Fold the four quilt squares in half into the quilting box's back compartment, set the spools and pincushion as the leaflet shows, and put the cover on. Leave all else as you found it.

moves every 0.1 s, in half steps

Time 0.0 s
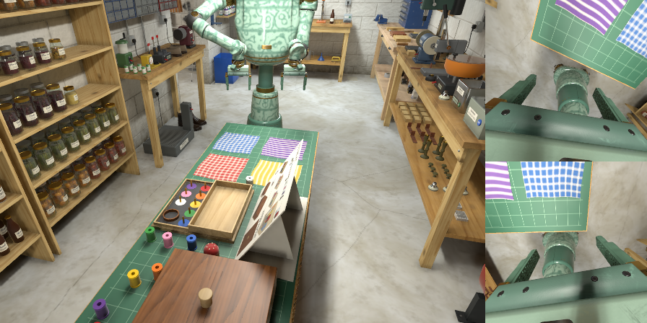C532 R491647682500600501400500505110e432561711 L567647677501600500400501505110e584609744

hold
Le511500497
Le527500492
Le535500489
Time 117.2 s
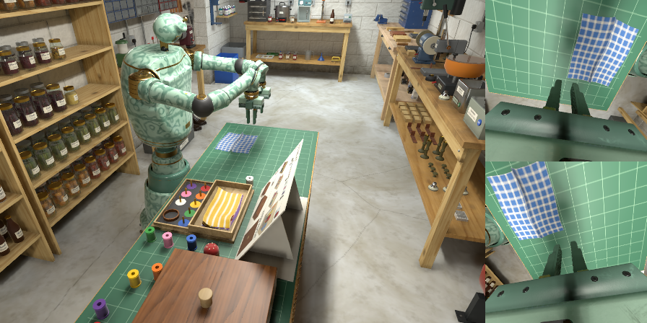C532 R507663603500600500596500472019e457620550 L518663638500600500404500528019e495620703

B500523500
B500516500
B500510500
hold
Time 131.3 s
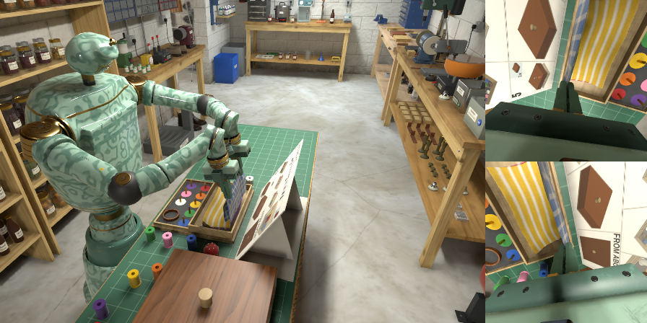C532 R486670464520598495594479475002e421628420 L496670499520598495405521525002e460627569

R508518498498498487500 L505518498496498486500
R503518499495498488500 L500518500495498488500
R497520501495500488500 L496518503497500489500
R492520502496500486500 L494520503498500487500
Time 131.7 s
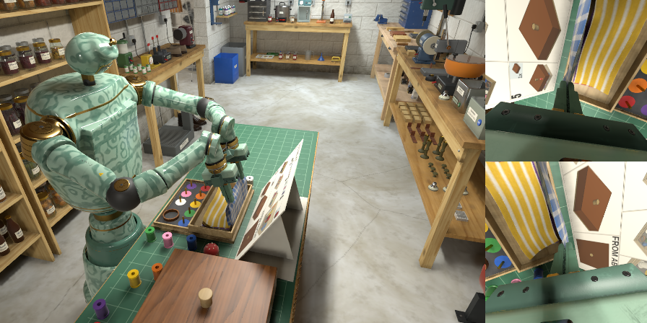C532 R487674463528596492593471477002e419632419 L496674499528596493407529524002e459631571

R489518503498500487500 L489518503496500486500
R487516502496500486500 L486518504496500486500
R486516504496500486500 L486516504496500486500
R485518503497500485500 L486516504497500485500
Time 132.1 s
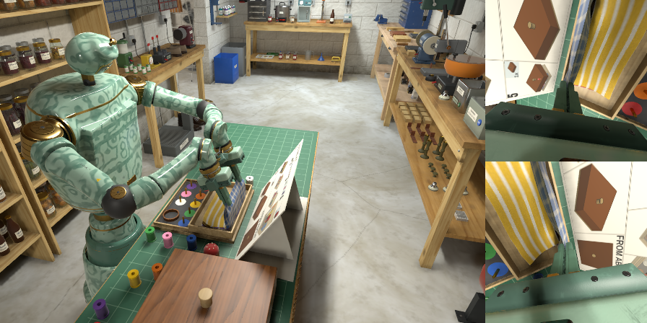C532 R485678464538592490589461477002e416636416 L494678500538592490411539523002e457635575

R485516503497500485500 L485516503497500485500
R482516504497500485500 L482516504497500485500
R482516504496500486500 L481514506495500484500
R481516506494500486500 L483516507496500486500
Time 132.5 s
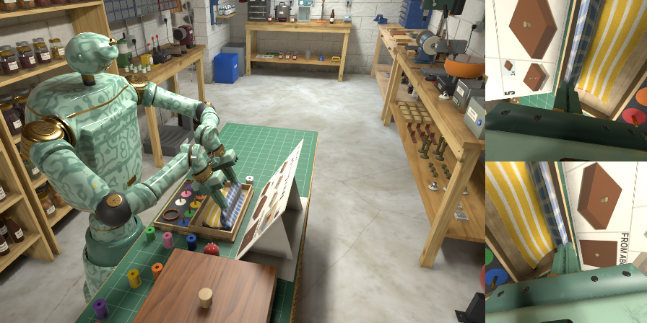C532 R481681465547587488584451478002e412640413 L490681501548587488416549522002e455639578

R482514504496500486500 L484514505496500486500
R482514504496500486500 L482516504496500486500
R485512503496500486500 L482514504496500486500
R489508503
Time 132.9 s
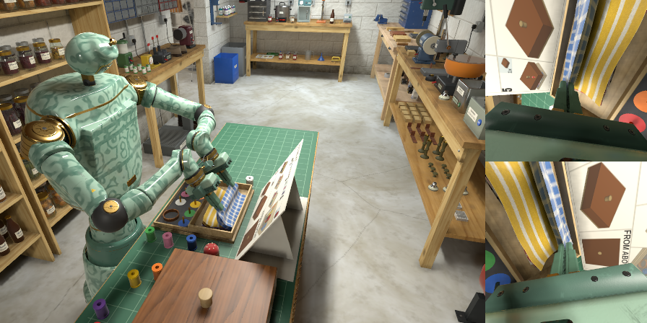C532 R478684466556582486579442480002e409644412 L487685502556582486421558520002e453643581

hold
hold
hold
R497500501501500498500 L497500501501500498500
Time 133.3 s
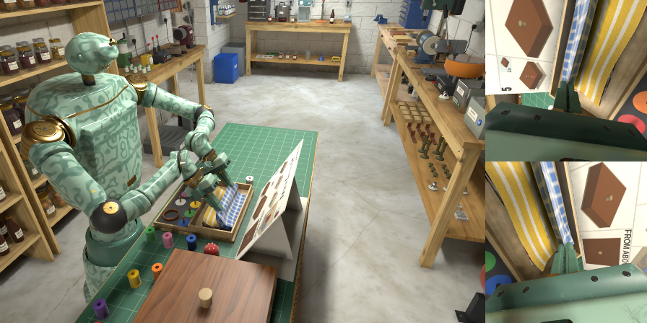C532 R477685466557581485579441480002e409645412 L487685502557581485421558520002e453643582

R492504502498500495500 L492504502499500493500
R487510502497500489500 L486510504497500489500
R485510503497500489500 L484512505497500489500
R484510505497500489500 L484510505497500489500
